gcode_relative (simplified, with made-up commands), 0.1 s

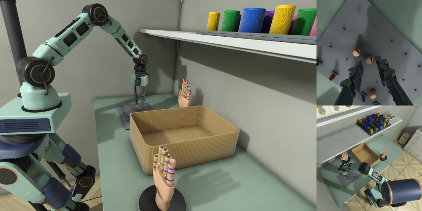R 473 337 71, 0 -1 -100, 92 -39 0, 32. Base. Camera 377 -792 531, 18 90 -39, 98 -17 6

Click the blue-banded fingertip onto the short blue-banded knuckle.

G91 G1 X-0.1 Y-0.2 Z-2.6
